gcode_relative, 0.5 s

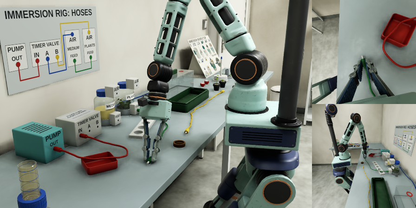R 339 177 24, 5 39 -92, 99 -11 0, 13. Base. Camera 111 1126 495, 20 -94 -29, -98 -21 -1

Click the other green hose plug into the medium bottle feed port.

G91 G1 X18.4 Y-16.1 Z40.6 A0.0 B0.0 C-5.0 S0.1
